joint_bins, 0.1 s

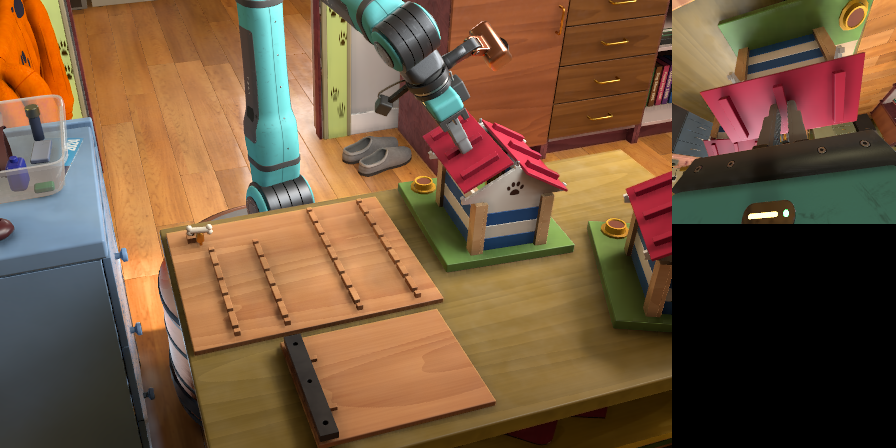R joints -1 -10 107 28 77 -79, 580 116 199, 12 46 -88, -97 25 -1, 11. Camera 1525 -630 839, -73 39 -56, 47 88 -1

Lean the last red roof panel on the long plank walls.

127 128 129 128 127 128 0
